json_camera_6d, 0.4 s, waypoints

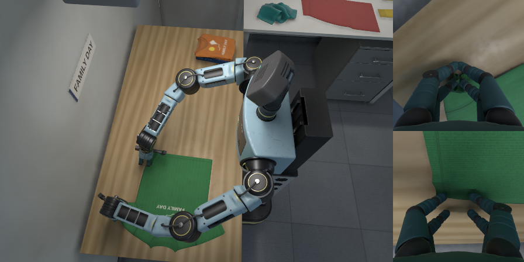R -248 131 1317, -17 41 89, -14 89 -44, 38, tips 18 -28 131, 19 26 131, -19 25 131, -19 -25 131. L -350 356 1189, -15 32 93, 63 -70 34, 0, tips 19 4 131, 19 -5 133, -19 -8 132, -19 8 131. Base. Camera 2039, 0 -44 -90
{"right": {"position": [-0.248, 0.131, 1.317], "rotation": [0.976, 0.195, 0.095, -0.135, 0.890, -0.436], "gripper": 0.038, "thumb": [0.018, -0.028, 0.131], "index": [0.019, 0.026, 0.131], "middle": [-0.019, 0.025, 0.131], "ring": [-0.019, -0.025, 0.131]}, "left": {"position": [-0.350, 0.356, 1.189], "rotation": [-0.762, -0.640, 0.099, 0.630, -0.697, 0.344], "gripper": 0.000, "thumb": [0.019, 0.004, 0.131], "index": [0.019, -0.005, 0.133], "middle": [-0.019, -0.008, 0.132], "ring": [-0.019, 0.008, 0.131]}, "base": [0.000, 0.000, 0.000]}

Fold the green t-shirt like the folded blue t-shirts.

{"right": {"position": [-0.249, 0.130, 1.319], "rotation": [0.976, 0.196, 0.096, -0.135, 0.889, -0.437], "gripper": 0.050, "thumb": [0.018, -0.035, 0.131], "index": [0.019, 0.031, 0.131], "middle": [-0.019, 0.030, 0.131], "ring": [-0.019, -0.030, 0.131]}, "left": {"position": [-0.350, 0.356, 1.189], "rotation": [-0.762, -0.640, 0.100, 0.630, -0.696, 0.344], "gripper": 0.000, "thumb": [0.019, -0.022, 0.114], "index": [0.019, 0.034, 0.102], "middle": [-0.019, 0.030, 0.103], "ring": [-0.019, -0.029, 0.103]}, "base": [0.000, 0.000, 0.000]}
